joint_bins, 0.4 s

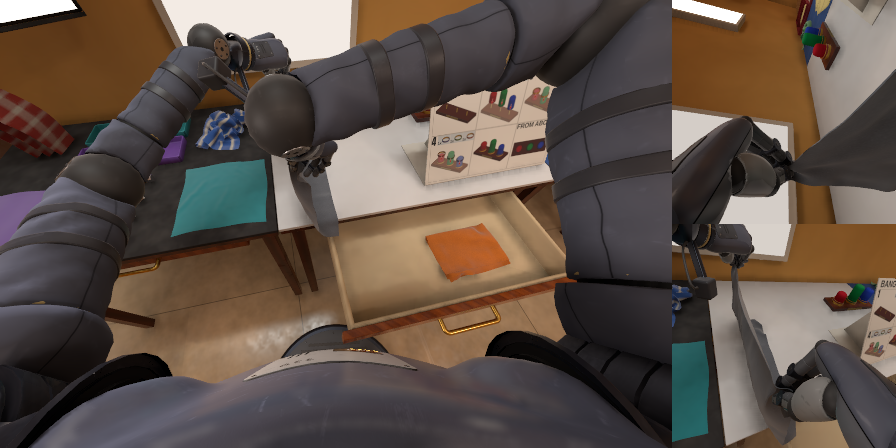R joints 111 11 -95 116 69 -93 144, 455 58 990, 16 32 -93, 86 -51 -3, 0, tips 15 44 124, 22 52 126, 5 49 126, -13 47 121, -28 49 109. L joints 76 24 -57 61 73 -41 -53, 799 111 994, 69 2 -73, -31 91 -28, 0, tips 14 -47 123, 22 -52 126, 4 -45 125, -13 -47 122, -28 -49 109. Torso joints 604. Base. Head -3 58. Camera 119 -3 1301, 53 -3 -85, -5 -100 0

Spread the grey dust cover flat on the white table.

116 114 118 127 106 133 144 0 128 128 128 128 128 128 128 128 128 128 128 128 128 128 128 114 139 132 133 136 134 114 0 128 128 128 128 128 128 128 128 128 128 128 128 128 128 128 128 128 128 128 128 128
